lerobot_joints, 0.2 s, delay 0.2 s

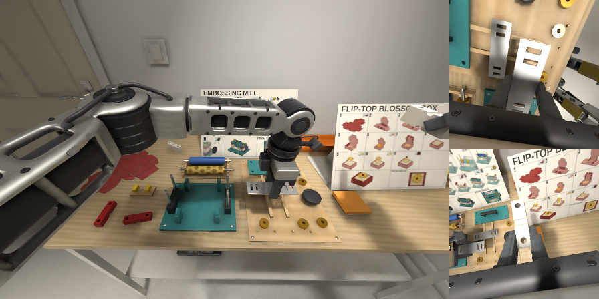R joints 122 95 -81 125 -88 92 30, 368 -395 316, 63 0 -78, 0 -100 0, 20. L joints 96 -10 -96 74 98 -85 -8, 395 -131 108, 1 0 -100, -100 1 -1, 41. Torso joints 361. Base. Head 0 37. Camera 127 0 443, 80 0 -61, 0 -100 0
{"right_j1.pos": 122.4, "right_j2.pos": 95.5, "right_j3.pos": -80.9, "right_j4.pos": 125.3, "right_j5.pos": -88.1, "right_j6.pos": 91.6, "right_j7.pos": 30.0, "right_grip.pos": 18, "left_j1.pos": 96.3, "left_j2.pos": -9.8, "left_j3.pos": -96.1, "left_j4.pos": 73.8, "left_j5.pos": 97.5, "left_j6.pos": -84.7, "left_j7.pos": -7.8, "left_grip.pos": 37, "t1.pos": 361.3, "forward.pos": 0.0, "left.pos": 0.0, "turn_left.pos": 0.0, "pan.pos": -0.1, "tilt.pos": 37.3}

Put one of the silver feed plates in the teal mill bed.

{"right_j1.pos": 122.6, "right_j2.pos": 95.0, "right_j3.pos": -80.6, "right_j4.pos": 124.9, "right_j5.pos": -87.9, "right_j6.pos": 92.1, "right_j7.pos": 30.1, "right_grip.pos": 0, "left_j1.pos": 100.8, "left_j2.pos": 8.6, "left_j3.pos": -93.7, "left_j4.pos": 96.6, "left_j5.pos": 100.0, "left_j6.pos": -86.7, "left_j7.pos": -3.4, "left_grip.pos": 28, "t1.pos": 357.9, "forward.pos": 0.0, "left.pos": 0.0, "turn_left.pos": 0.0, "pan.pos": -0.2, "tilt.pos": 37.3}
